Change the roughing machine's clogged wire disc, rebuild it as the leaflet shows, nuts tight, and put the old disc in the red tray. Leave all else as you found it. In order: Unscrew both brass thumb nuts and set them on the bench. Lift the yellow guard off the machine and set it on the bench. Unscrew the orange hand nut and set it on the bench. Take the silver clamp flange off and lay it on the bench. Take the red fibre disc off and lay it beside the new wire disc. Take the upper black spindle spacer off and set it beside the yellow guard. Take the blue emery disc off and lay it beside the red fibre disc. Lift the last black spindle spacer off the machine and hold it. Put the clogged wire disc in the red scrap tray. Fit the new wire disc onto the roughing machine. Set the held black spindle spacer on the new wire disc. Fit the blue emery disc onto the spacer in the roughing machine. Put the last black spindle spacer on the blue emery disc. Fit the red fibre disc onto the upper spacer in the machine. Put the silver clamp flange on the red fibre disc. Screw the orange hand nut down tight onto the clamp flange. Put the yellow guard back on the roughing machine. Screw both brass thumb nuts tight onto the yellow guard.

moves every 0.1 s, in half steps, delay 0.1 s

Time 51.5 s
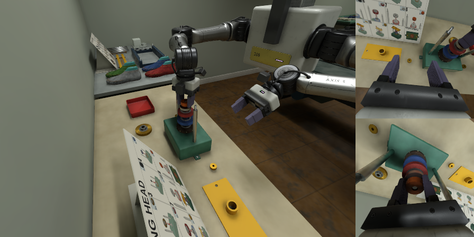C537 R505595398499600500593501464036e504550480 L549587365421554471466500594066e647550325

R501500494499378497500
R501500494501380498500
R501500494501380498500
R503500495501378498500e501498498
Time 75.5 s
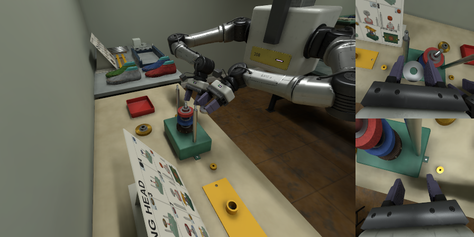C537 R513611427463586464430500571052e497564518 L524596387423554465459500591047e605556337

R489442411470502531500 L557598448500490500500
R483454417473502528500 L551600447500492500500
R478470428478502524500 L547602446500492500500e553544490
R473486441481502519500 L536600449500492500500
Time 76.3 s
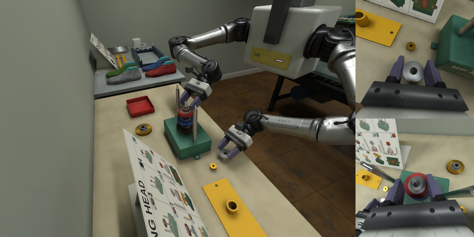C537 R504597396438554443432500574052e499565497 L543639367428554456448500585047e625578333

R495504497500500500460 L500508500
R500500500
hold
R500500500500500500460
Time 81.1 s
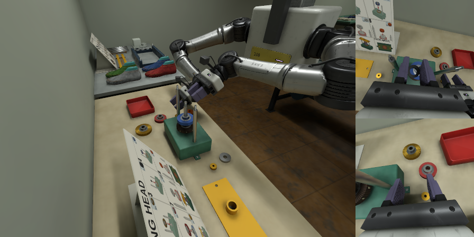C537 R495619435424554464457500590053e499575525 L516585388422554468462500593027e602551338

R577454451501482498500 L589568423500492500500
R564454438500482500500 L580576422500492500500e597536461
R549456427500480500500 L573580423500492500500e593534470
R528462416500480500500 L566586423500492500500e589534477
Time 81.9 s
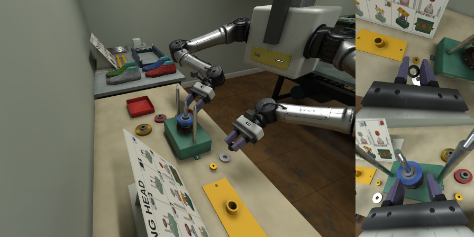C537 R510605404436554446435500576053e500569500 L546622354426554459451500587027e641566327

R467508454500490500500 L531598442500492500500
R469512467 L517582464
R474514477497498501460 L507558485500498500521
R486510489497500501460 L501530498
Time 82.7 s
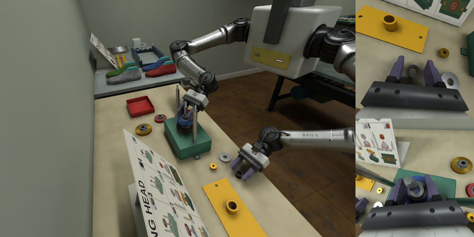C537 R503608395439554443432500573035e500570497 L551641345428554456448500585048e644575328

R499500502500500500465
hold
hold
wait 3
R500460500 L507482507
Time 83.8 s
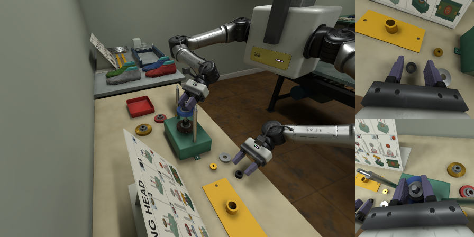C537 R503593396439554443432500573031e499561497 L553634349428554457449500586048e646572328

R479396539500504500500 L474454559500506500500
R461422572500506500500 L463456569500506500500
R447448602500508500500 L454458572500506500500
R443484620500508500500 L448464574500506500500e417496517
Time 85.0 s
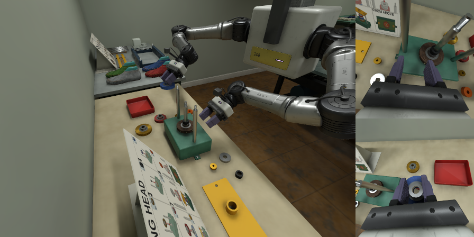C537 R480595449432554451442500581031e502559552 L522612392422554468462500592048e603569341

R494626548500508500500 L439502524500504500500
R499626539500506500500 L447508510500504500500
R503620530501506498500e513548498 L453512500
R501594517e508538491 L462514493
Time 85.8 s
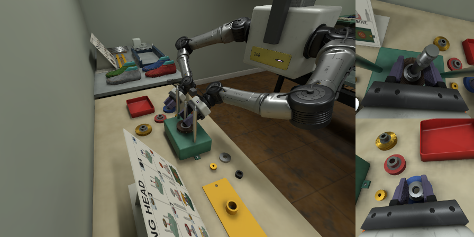C537 R479638462428554456448500585031e509578557 L502615397421554471466500594048e590570350

hold
L500500500500500500460
hold
hold
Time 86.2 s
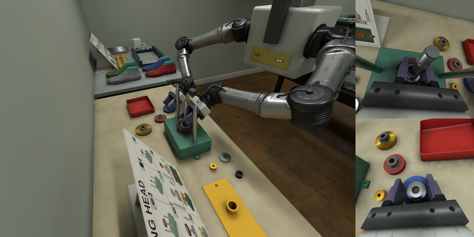C537 R479638462428554456448500585052e509578557 L502615397421554471466500594027e590570350

hold
hold
R515478507 L502468501
R534456509500498500500 L500432500
R560448490500496500500 L500400500
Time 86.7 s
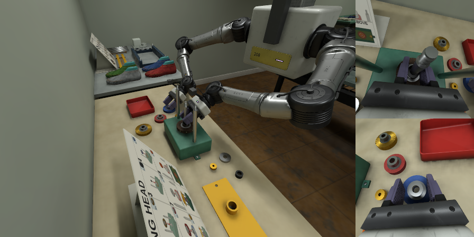C537 R480636463428554456448500585052e509577557 L502612397421554471466500594027e590569350

R581452463500494500500 L500386500
R591458431500492500500 L501390498e499430490
R588462413500490500500 L505406496e503438490
R574464398500490500500 L525434482e522456479
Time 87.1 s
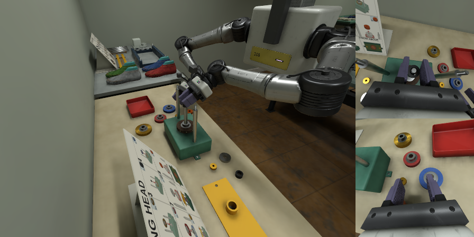C537 R499625454431554452443500582052e506579548 L502587397421554471466500594027e590552347

R560468387500490500500 L550462465
R544472374500490500500 L575482445
R528476370500490500500e489504369 L594492433
R509478370500492500500e495494378 L601500430
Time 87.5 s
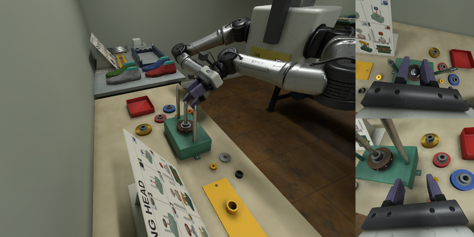C537 R511618428434554447437500578052e502583520 L515579388421554471466500594027e606549336

R493484374500490500500e503490392 L601504430
R478494390500492500500 L601506430
R466504414500494500500 L597510433
R464512440 L579510447
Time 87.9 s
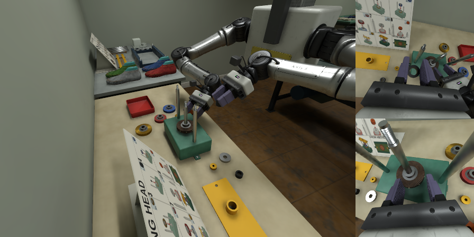C537 R509615405437554444433499575052e503581504 L534579375421554471466500594027e626549328

R465516465500498500460 L555506463
R476512485498498499460 L526504481
R489506498497500501460 L509502494
hold
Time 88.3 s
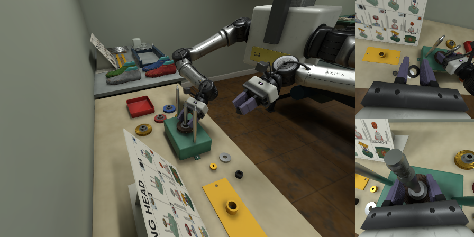C537 R503618395439554443432500573052e504581498 L547581366421554471466500594027e644550325

hold
R500500500500500500460
R500500500500500500467
hold
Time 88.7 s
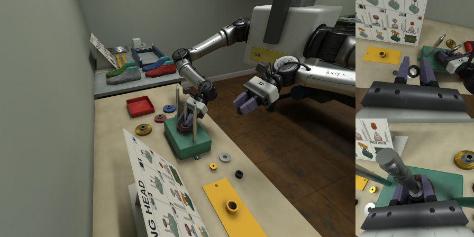C537 R502618396438554443432500573031e504581498 L547581366421554471466500594027e644549325

hold
hold
R501462498
R501422498
R501388498
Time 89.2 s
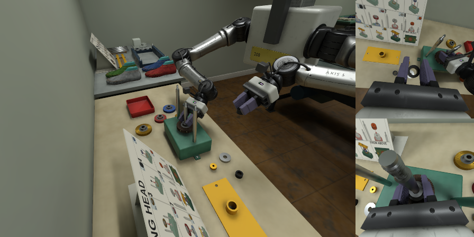C537 R503616396438554443432500574031e503580498 L547581366421554471466500594027e644550325

R501372498
R501364498500500500500
R498366503
R486382519500504500500
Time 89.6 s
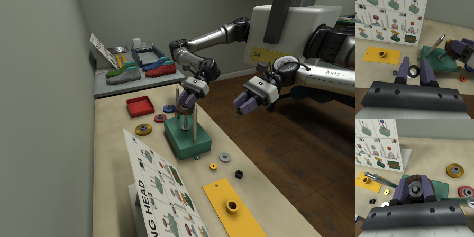C537 R503586396438554443432500573031e499562497 L547581366421554471466500594027e644549325

R468406544500508500500
R448440574500510500500
R430472596500510500500 L499500502
R422502605500510500500
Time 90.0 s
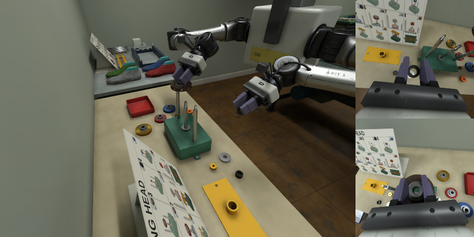C537 R494569407435554447436500577031e496554512 L547581366421554471466500594027e644549325

R420524604500512500500
R421542599500512500500
R423552596499512502500
R424560594500512500500
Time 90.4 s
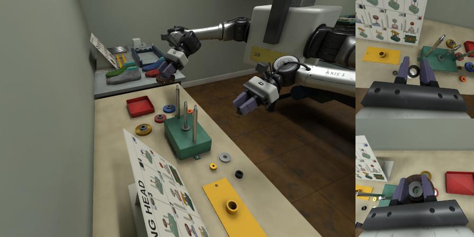C537 R477575430431554452443500582031e497558535 L547581366421554471466500594027e644549325

R424568590500510500500
R428574583500510500500
R428580580502512501500
R431584575502512501500
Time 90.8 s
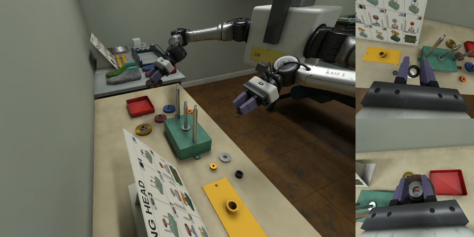C537 R462589447428554457449500586031e501562548 L547581366421554471466500594027e644549325

R431590571500512500500e519522535
R433594567500512500500e515520525
R438592560500510500500
R450580547500508500500
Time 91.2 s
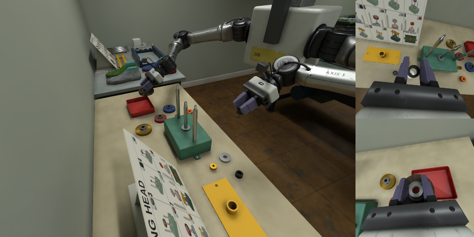C537 R447608463424554464457500590031e505567556 L547581366421554471466500594027e644549325

R465560530500506500500
R483532513500504500500
hold
R500498500
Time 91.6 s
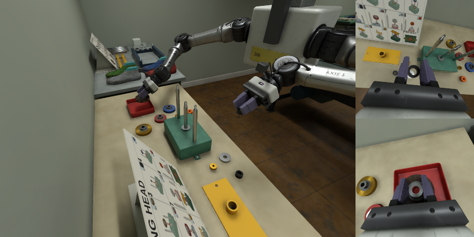C537 R439622470423554467461500592031e507572556 L547581366421554471466500594027e644549325

hold
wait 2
R498498499
R497498501
hold
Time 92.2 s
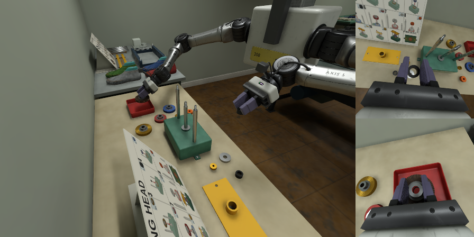C537 R439622470423554468461500592031e507572556 L547581366421554471466500594027e644550325

hold
hold
R495520501
R492542502
R493552500
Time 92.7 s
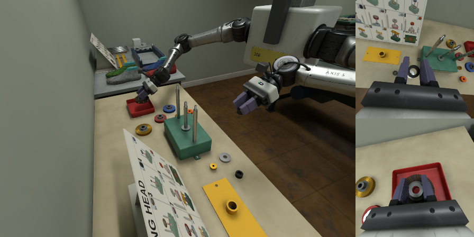C537 R438625470423554468461500592031e507573556 L547581366421554471466500594027e644550325

R496550500
R497544501
R499534502499500502521
R500520500
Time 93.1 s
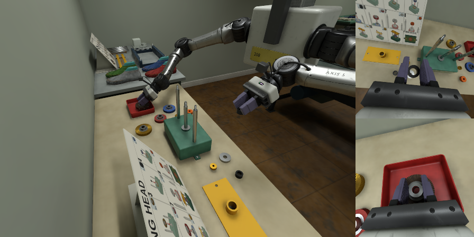C537 R437635470422554467461500592031e507578553 L547581366421554471466500594027e644550325

hold
hold
hold
hold
hold
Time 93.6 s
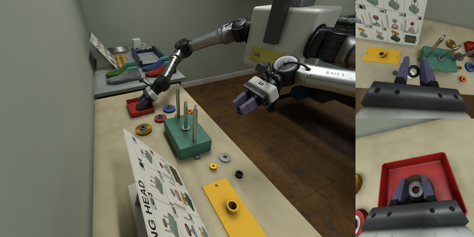C537 R437637470422553467461500592031e508580552 L547581366421554471466500594027e644550325

hold
hold
hold
hold
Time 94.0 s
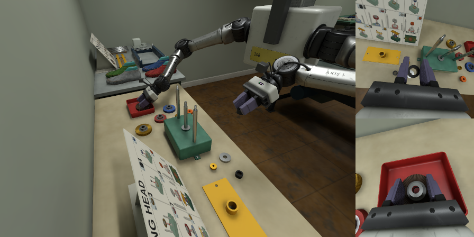C537 R437637470422554467461500592052e508580552 L547581366421554471466500594027e644550325

hold
R513480506
R526462504501498498500
R529462480500494500500
R528470447500488500500
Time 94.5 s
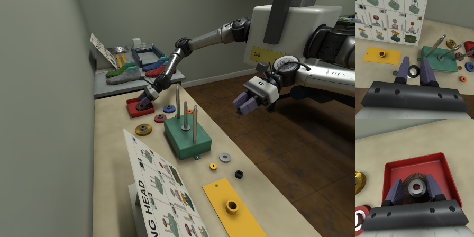C537 R440633471423554467461500592052e508577555 L547581366421554471466500594027e644550325

R531478411500482500500
R533482389500480500500
R532488379500478500500
R529492379500478500500
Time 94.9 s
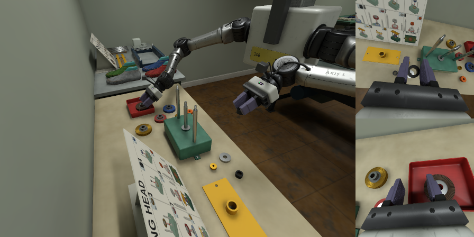C537 R448627451428554457448500586052e504578543 L547581366421554471466500594027e644550325

R528496381500478500500
R526496385500478500500
R520496406500482500500
R513498436500488500500
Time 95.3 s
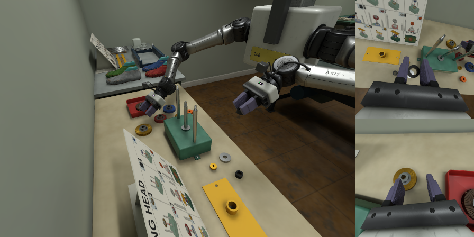C537 R453626425436554445435499576052e501579526 L547581366421554471466500594027e644550325

R508500467
hold
hold
hold
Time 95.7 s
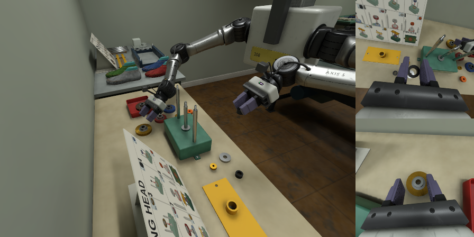C537 R455626419438554443432499574052e501579522 L547581366421554471466500594027e644550325

hold
hold
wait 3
R491516495
R483530490
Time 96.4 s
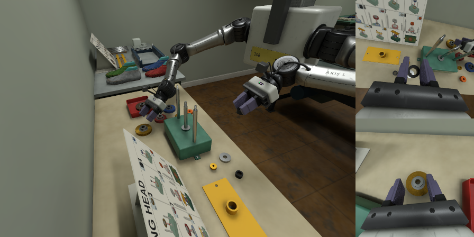C537 R455626419438554443432499574052e501579522 L547581366421554471466500594027e644550325

R481536486
R482534484
R481534486
R484530488500498500460
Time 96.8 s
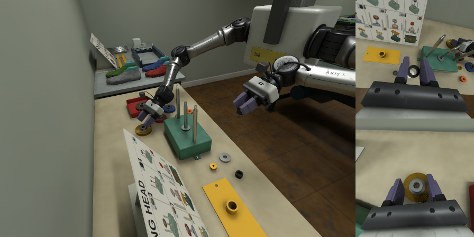C537 R450634416438554443432499574052e502584515 L547581366421554471466500594027e644550325

R491518492500498500460
R497506498500500500460
hold
R500498500500500500460
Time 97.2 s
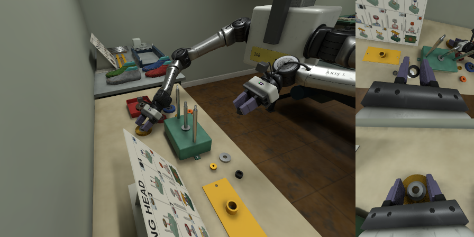C537 R448638415438554443432499573042e503585513 L547581366421554471466500594027e644550325

R500498500500500500462
hold
hold
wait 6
R498498499
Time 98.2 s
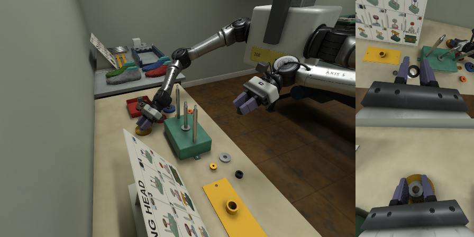C537 R448638415438554443432499573031e503585513 L547581366421554471466500594027e644550325

hold
hold
R501498498
hold
R500492500
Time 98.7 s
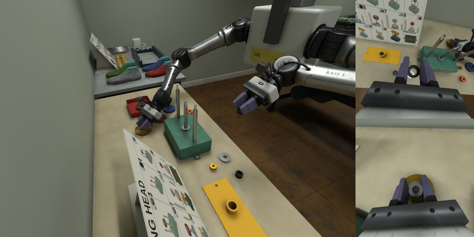C537 R448637415438554443432499573031e503585513 L547581366421554471466500594027e644550325

R500464500
R503430499
R507400497
R516382493
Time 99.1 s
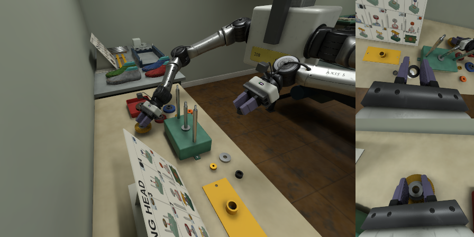C537 R449627414438554443432499573031e500577516 L547581366421554471466500594027e644550325

R527376491
R539378486
R551384482
R561390476
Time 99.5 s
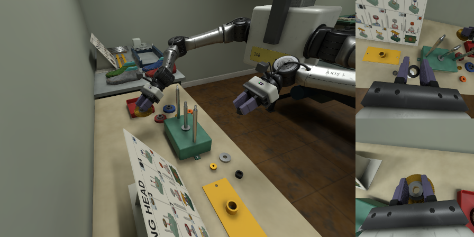C537 R456601412438554443432499573031e497564518 L547581366421554471466500594027e644550325

R573398472e494448480
R585410468e496454472
R600432463e499466460
R609452459e502478447
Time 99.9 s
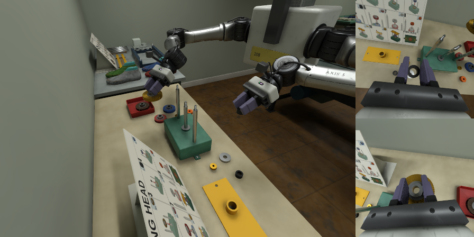C537 R473580406438554443432499573031e496554513 L547581366421554471466500594027e644549325

R615482458e505492438
R612506458e509502431
R591524466
R563528477
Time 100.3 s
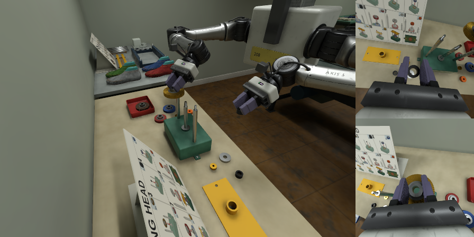C537 R494577399438554443432499573031e497553503 L547581366421554471466500594027e644550325

R530520490
R508506498
hold
hold
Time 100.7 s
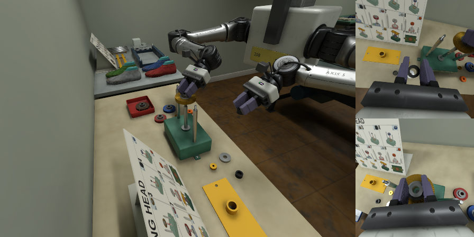C537 R502581396438554443432499573031e498556497 L547581366421554471466500594027e644550325

R500514500
R500532500
R500550500
R502562501
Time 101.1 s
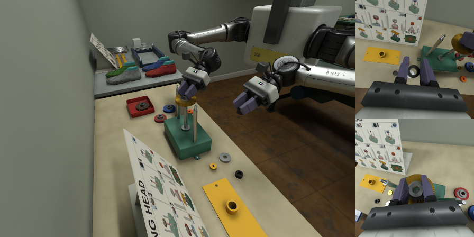C537 R502586396438554443432499573031e498560497 L547581366421554471466500594027e644550325

R502578501
R500590500
R500596500
R500590500
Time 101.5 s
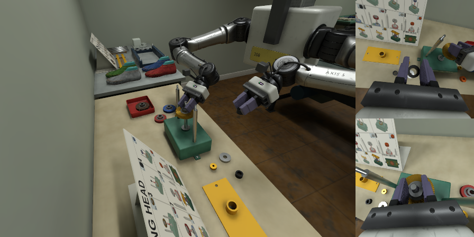C537 R502601396438554443432499573031e500568497 L547581366421554471466500594027e644550325

R500570500
R500548500500500500521
R500524500
hold
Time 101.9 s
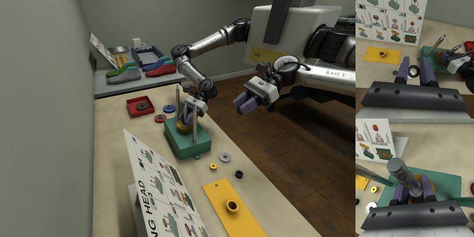C537 R503617396438554443432499573031e502577497 L547581366421554471466500594027e644550325

hold
hold
hold
hold
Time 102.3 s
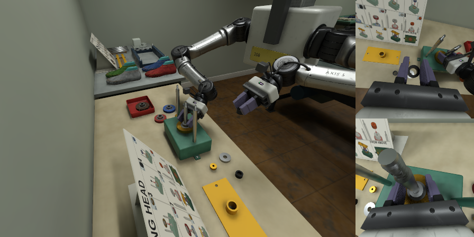C537 R503618396438554443432499573052e502577497 L547581366421554471466500594027e644550325

hold
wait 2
R521488522 L481502512
R542478547500502500500 L460502527
R540480576500506500500 L446504539
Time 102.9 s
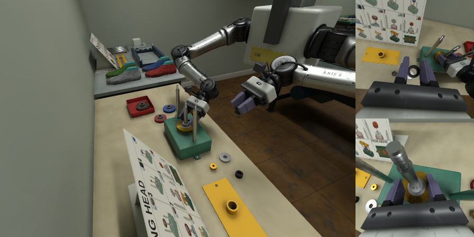C537 R506616399438554443432500573052e502577498 L544581367421554471466500594027e642550325

R530488600500508500500 L439504542
R513502618500508500500 L435504545e411500523
R494512625500510500500 L432506550e407498530
R474518623500510500500 L428506552
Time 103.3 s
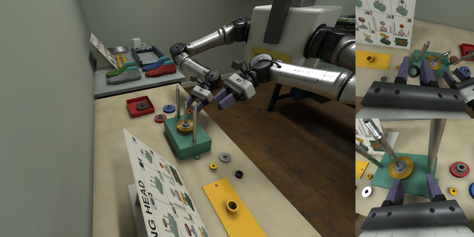C537 R510615424434554447437500578052e500577519 L529582378421554471466500594027e619550330

R462524620500510500500 L428504550
R451526615500510500500 L429504548
R442528610501510498500e523476617 L431504547
R433528602501510498500e526470607 L437504546
